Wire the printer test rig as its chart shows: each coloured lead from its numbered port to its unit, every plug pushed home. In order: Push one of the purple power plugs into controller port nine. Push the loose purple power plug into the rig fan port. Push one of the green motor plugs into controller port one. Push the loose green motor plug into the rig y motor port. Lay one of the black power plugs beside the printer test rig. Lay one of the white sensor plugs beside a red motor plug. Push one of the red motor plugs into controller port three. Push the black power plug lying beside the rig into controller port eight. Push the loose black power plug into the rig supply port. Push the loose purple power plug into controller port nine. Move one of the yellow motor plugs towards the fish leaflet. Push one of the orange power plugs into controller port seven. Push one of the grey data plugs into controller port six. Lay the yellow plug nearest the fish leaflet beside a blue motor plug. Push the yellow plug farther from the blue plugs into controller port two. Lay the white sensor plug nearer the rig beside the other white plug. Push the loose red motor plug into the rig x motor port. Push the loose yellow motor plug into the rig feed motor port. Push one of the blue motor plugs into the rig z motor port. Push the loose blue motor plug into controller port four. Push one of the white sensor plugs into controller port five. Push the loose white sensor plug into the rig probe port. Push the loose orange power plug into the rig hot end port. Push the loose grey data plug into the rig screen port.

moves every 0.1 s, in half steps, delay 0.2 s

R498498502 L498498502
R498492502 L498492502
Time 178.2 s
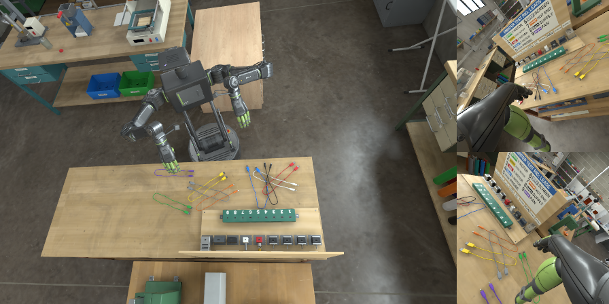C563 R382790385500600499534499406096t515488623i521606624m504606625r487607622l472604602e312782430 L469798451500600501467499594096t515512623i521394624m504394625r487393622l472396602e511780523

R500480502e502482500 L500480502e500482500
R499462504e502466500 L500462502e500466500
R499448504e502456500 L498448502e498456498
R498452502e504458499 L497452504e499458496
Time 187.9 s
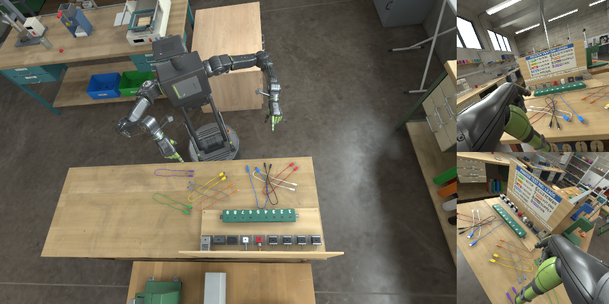C563 R392776392522596518539508408072t515488623i515606624m506544575r490541566l479539560e310769429 L512816447471579445470547583072t515512623i515394624m506456574r490460566l479461560e507801567

R536492554549498451500e485546501
R531478556556500448500e485552505
R524466554562500446500e482556508
R512454550569502445500e479556512
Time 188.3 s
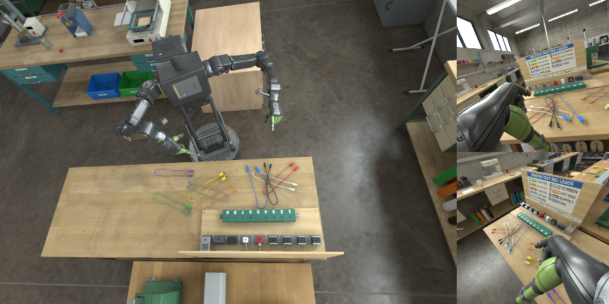C563 R403775406553569549548523416072t515488623i515606624m506544575r490541566l479539560e306781430 L512816447471579445470547583072t515512623i515394624m506456574r490460566l479461560e507801567

R498440538575504444500e476554516
R484432527581504445500e474554519
R469426510587504445500e475556521
R455424493593504446500e472558527
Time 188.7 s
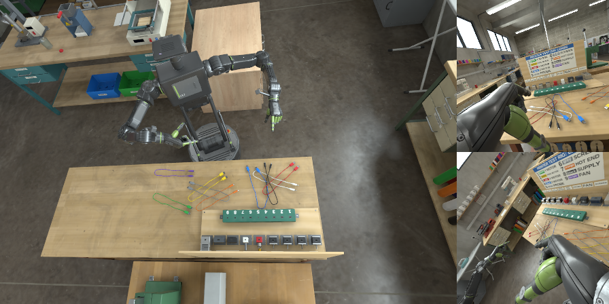C563 R406764415570519569558540429072t515488623i515606624m506544575r490541566l479539560e303789432 L512816447471579445470547583072t515512623i515394624m506456574r490460566l479461560e507801567

R438426473599502447500e471556531
R424436454603500448500e470554535
R411450437605498448500e470552539
R403468425606496451500e467546540
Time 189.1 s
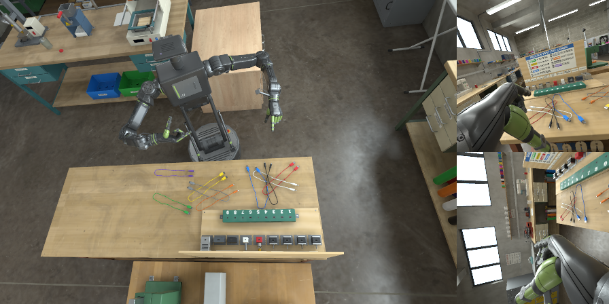C563 R398746413565447554576552460072t515488623i515606624m506544575r490541566l479539560e296801438 L512816447471579445470547583072t515512623i515394624m506456574r490460566l479461560e507801567

R397490415608494451500e466542544
R396514409610492451500e466538546
R398538411608490453500e467534548
R405560417608488453500e467530548
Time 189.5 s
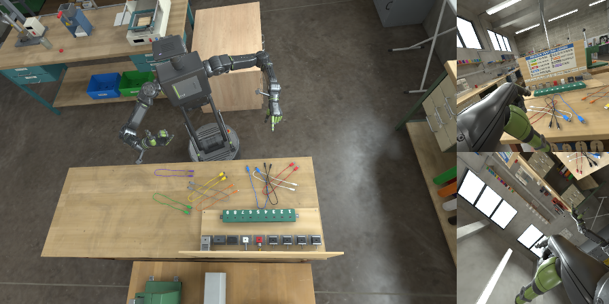C563 R377737395537407494593537500072t515488623i515606624m506544575r490541566l479539560e289810446 L512816447471579445470547583072t515512623i515394624m506456574r490460566l479461560e507801567

R413576427606488453500e467524548
R424592441604488454500
R435604458601486456500
R448612475597486457500
